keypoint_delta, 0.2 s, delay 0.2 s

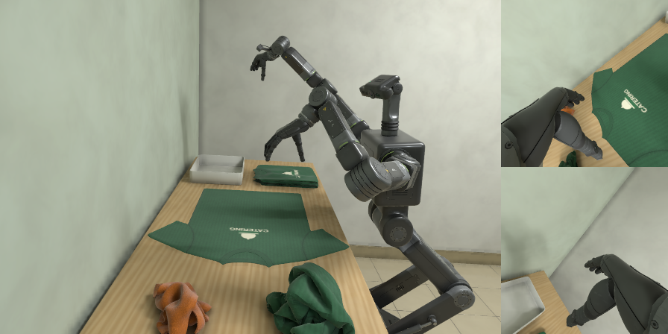R 42 100 2014, -20 93 31, -47 -37 80, 96, tips 15 -11 123, 21 105 124, 4 105 125, -13 106 122, -28 103 102. L 132 328 1208, 1 100 0, 100 -1 -5, 96, tips 15 10 124, 21 -104 125, 4 -105 125, -13 -106 122, -28 -103 102. Base. Camera 678, 1 29 96, 100 -5 0

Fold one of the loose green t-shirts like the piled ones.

R491542481511499494488508483t500501501i500498501m500498500r500498500l500500501 L480517496499500499499500499t500499500i500502501m500502500r500502500l500502502 B500500500
